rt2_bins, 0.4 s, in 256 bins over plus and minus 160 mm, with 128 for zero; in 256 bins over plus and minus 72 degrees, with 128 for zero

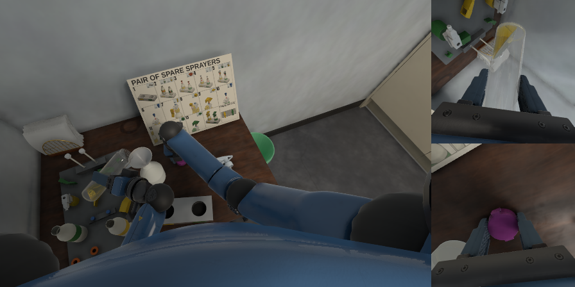R 468 105 17, 1 -1 -100, 2 -100 1, 49. L 343 317 206, 45 84 -30, -25 44 86, 52. Base. Camera 94 -6 830, 47 -5 -88, -10 -100 0

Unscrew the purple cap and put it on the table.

0 128 128 128 128 128 128 65 128 128 128 128 128 128 140 128 128 128
